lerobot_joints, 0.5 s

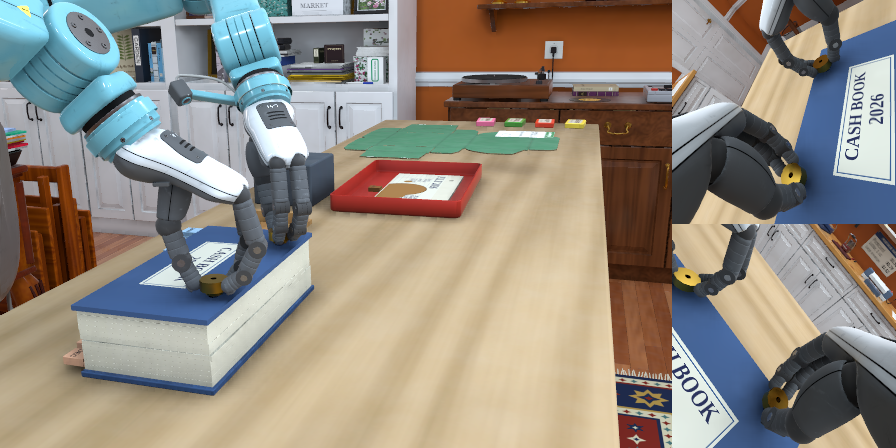R joints 121 29 -119 108 63 -52 77, 553 -88 90, 0 0 -100, 97 25 0, 18, tips 15 31 124, 24 64 125, 7 64 125. L joints 120 31 -120 99 88 -34 26, 557 73 91, 1 0 -100, -70 72 0, 17, tips 15 -32 123, 24 -65 125, 6 -64 125. Torso joints 253. Base. Camera 835 -639 309, -27 92 -27, 96 28 -2
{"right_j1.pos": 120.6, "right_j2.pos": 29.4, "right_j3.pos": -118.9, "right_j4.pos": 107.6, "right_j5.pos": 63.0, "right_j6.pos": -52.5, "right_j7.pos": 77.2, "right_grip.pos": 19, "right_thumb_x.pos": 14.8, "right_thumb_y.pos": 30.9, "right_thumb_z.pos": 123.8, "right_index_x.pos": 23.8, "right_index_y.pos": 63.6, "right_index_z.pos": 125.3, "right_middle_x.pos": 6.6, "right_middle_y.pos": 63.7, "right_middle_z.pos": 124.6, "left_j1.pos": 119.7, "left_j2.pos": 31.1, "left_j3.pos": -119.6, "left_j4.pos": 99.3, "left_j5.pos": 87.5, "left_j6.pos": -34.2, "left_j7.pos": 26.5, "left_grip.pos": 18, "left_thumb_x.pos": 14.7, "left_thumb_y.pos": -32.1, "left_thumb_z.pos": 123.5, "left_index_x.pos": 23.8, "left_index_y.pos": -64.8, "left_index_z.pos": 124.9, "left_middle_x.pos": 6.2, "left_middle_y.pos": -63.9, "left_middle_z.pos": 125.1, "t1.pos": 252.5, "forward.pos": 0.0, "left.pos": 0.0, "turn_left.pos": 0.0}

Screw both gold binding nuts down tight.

{"right_j1.pos": 118.0, "right_j2.pos": 17.6, "right_j3.pos": -115.1, "right_j4.pos": 101.3, "right_j5.pos": 67.3, "right_j6.pos": -79.8, "right_j7.pos": 112.9, "right_grip.pos": 3, "right_thumb_x.pos": 16.0, "right_thumb_y.pos": 44.8, "right_thumb_z.pos": 119.4, "right_index_x.pos": 23.0, "right_index_y.pos": 55.8, "right_index_z.pos": 122.4, "right_middle_x.pos": 6.3, "right_middle_y.pos": 57.2, "right_middle_z.pos": 122.1, "left_j1.pos": 102.7, "left_j2.pos": 29.9, "left_j3.pos": -97.4, "left_j4.pos": 78.5, "left_j5.pos": 119.5, "left_j6.pos": -56.3, "left_j7.pos": -46.0, "left_grip.pos": 3, "left_thumb_x.pos": 16.8, "left_thumb_y.pos": -43.9, "left_thumb_z.pos": 119.5, "left_index_x.pos": 22.7, "left_index_y.pos": -57.9, "left_index_z.pos": 123.0, "left_middle_x.pos": 6.2, "left_middle_y.pos": -56.0, "left_middle_z.pos": 122.1, "t1.pos": 253.4, "forward.pos": -0.1, "left.pos": 0.3, "turn_left.pos": 0.0}
